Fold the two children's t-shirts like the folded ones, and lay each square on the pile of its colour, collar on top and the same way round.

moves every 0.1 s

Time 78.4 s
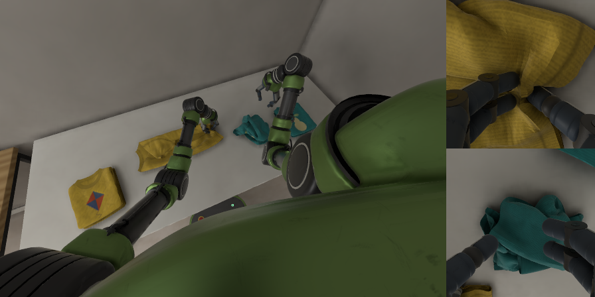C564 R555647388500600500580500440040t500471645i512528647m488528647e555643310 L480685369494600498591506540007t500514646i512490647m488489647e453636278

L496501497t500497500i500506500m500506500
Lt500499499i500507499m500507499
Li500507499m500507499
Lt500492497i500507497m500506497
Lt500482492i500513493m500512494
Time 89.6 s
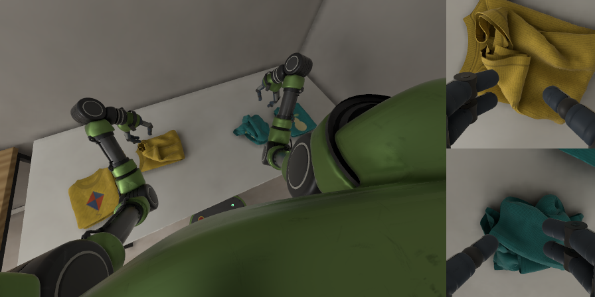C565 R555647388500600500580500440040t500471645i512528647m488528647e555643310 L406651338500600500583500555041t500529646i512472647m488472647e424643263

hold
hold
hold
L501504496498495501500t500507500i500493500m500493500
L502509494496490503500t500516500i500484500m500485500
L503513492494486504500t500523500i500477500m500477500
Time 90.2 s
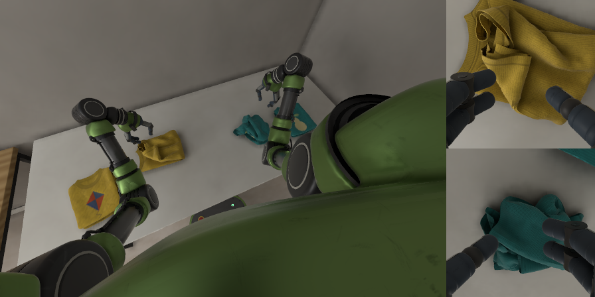C564 R555647388500600500580500440040t500471645i512528647m488528647e555643310 L406652338499600499581501559052t500535646i512467647m488466647e425643263

L503515492494484505500t500519500i500480500m500481500
L503516492494483505500
L504516493495483506500
L504517493494483505500
L504517493494484505500
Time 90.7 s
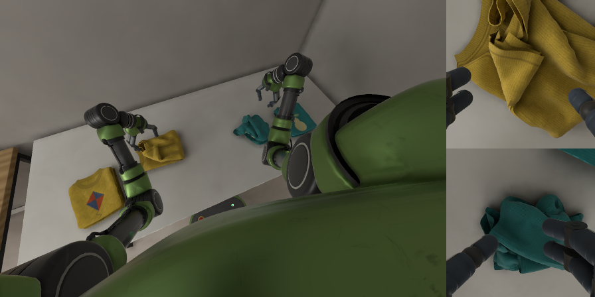C564 R555647388500600500580500440040t500471645i512528647m488528647e555643310 L408659335494599490565512575089t500553646i512447647m488448647e429646259

L503517493494484505500
L503517493494484505500m500499500
L503517493495483506500
L503516493495484505500
L503517494496487504500
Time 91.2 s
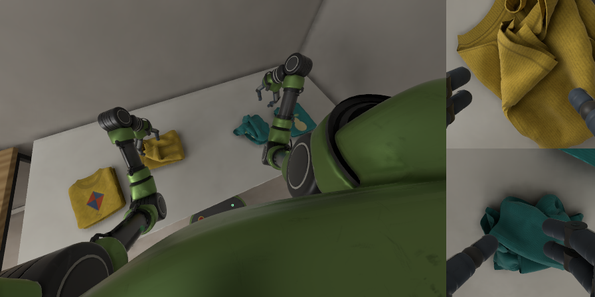C564 R555647388500600500580500440040t500471645i512528647m488528647e555643310 L409665333490598481548522585090t500554646i512447647m488447647e432647256

L502517495497491503500
L501518496
L500518497
L499518497
L499518497
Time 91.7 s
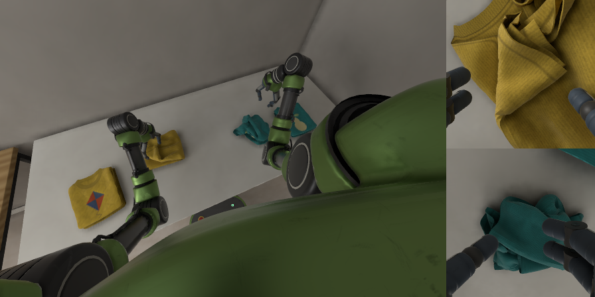C564 R555647388500600500580500440040t500471645i512528647m488528647e555643310 L409673331489596476538526589090t500554646i512447647m488447647e434648254

L498514496
L497511493
L495506490
L494503487
L494500485
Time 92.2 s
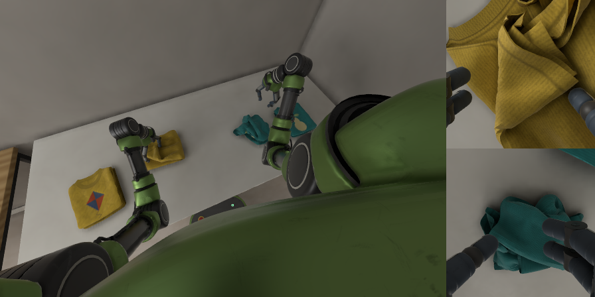C564 R555647388500600500580500440040t500471645i512528647m488528647e555643310 L408677329489597476538526589090t500554646i512447647m488447647e434650250

L494499485
L494499484
L494500485
L495500489
hold
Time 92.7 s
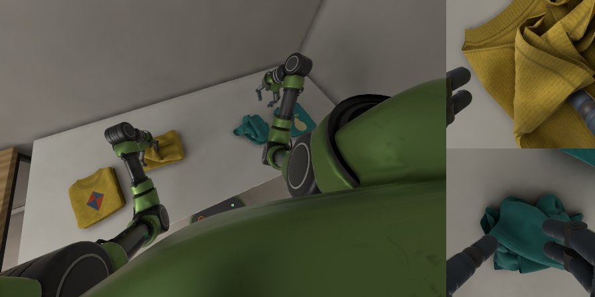C564 R555647388500600500580500440040t500471645i512528647m488528647e555643310 L406677323489597476538526589090t500554646i512447647m488447647e435651246

hold
hold
hold
hold
L498499494
L496498490
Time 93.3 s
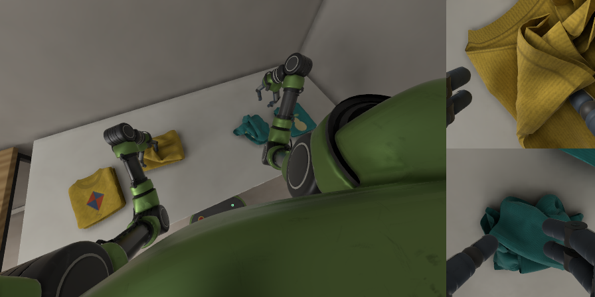C564 R555647388500600500580500440040t500471645i512528647m488528647e555643310 L405677322489597476538526589090t500554646i512447647m488447647e435651246

L495497487
L494495486
L495492487
L495489487
L495487487
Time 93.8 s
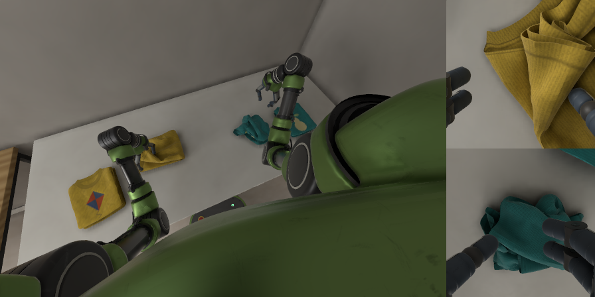C564 R555647388500600500580500440040t500471645i512528647m488528647e555643310 L403674318489597476538526589090t500554646i512447647m488447647e435651243

L494486486
L493486485
L493487484
L492490482
L492493481
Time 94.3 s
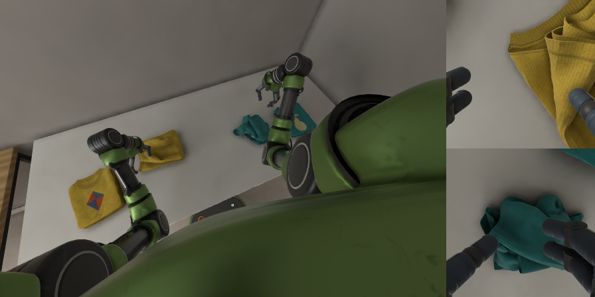C564 R555647388500600500580500440040t500471645i512528647m488528647e555643310 L401670312489597476538526589090t500554646i512447647m488447647e435652242

L492496480
L492499480
L492503480
L492506480
L492507481
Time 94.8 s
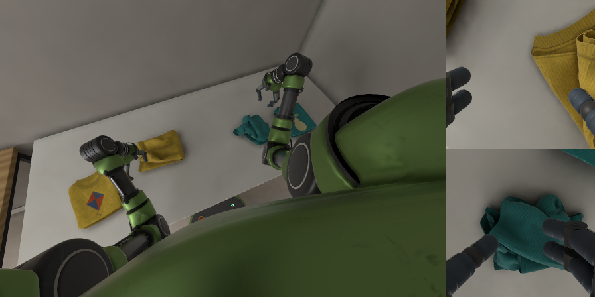C564 R555647388500600500580500440040t500471645i512528647m488528647e555643310 L397670304489597476538526589090t500554646i512447647m488447647e436653237

L492508481
L492510482
L492510482
L493509482
L492506481
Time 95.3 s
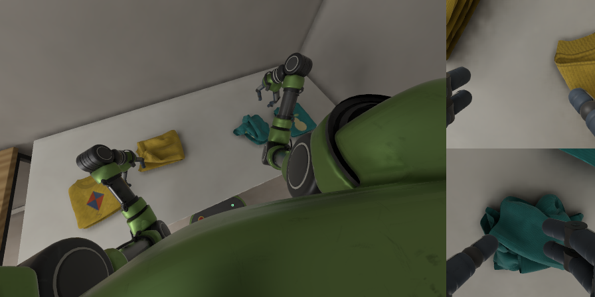C564 R555647388500600500580500440040t500471645i512528647m488528647e555643310 L394674298490597476538526589090t500554646i512447647m488447647e438653232

L492503481
L492499481
L493492484
L495485487
L496481492
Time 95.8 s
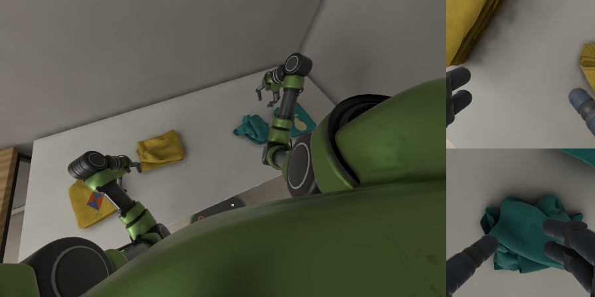C564 R555647388500600500580500440040t500471645i512528647m488528647e555643310 L392672291489597476538526589090t500554646i512447647m488447647e439654230

L497478498501500499500
L498479511503501498500
L498480524506502497500
L498481534507503496500
L498482540508503496500
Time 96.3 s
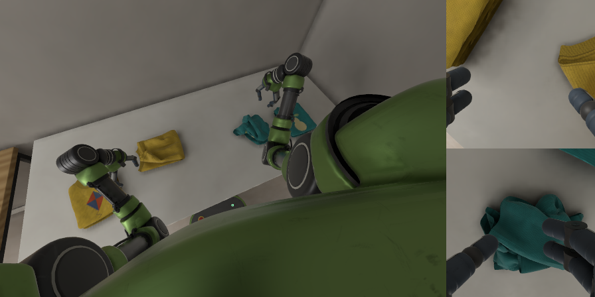C564 R555647388500600500580500440040t500471645i512528647m488528647e555643310 L391664298492598482541520589090t500554646i512447647m488447647e435653235

L498482541508503496500
L499482541509503496500
L498482540509503496500
L499481541509503496500
L499482541509503496500
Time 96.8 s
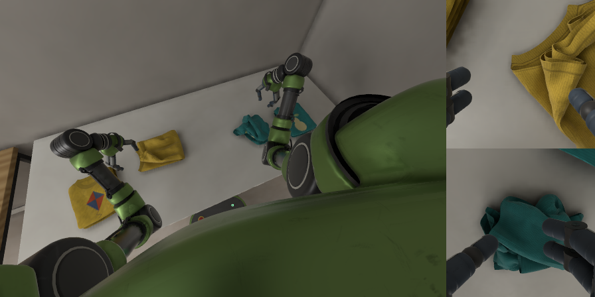C564 R555647388500600500580500440040t500471645i512528647m488528647e555643310 L390657315497600493545507589090t500554646i512447647m488447647e427650246

L499482539508503496500
L499487528506502497500
hold
hold
hold
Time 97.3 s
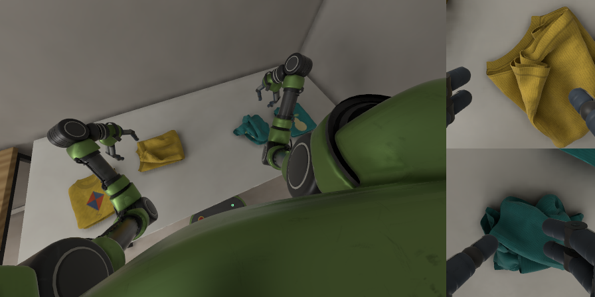C564 R555647388500600500580500440040t500471645i512528647m488528647e555643310 L390653324500600499547501588090t500554646i512447647m488447647e423647252

L500499499501500500500
hold
L504503500498497501500
L511510501494492502500
L519516501491487503500
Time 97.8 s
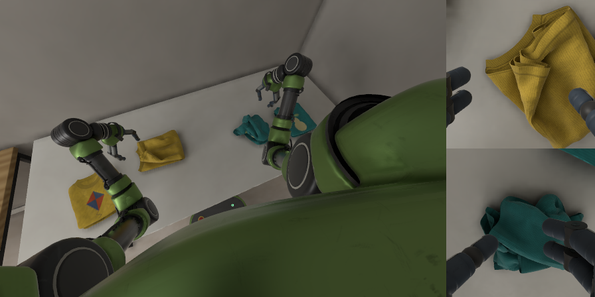C564 R555647388500600500580500440040t500471645i512528647m488528647e555643310 L392655325499600496544504590090t500554646i512447647m488447647e424647252

L524519502488483504500
L526520502487482505500
L526521503487482505500
L523522502488483504500
L518522501491486503500
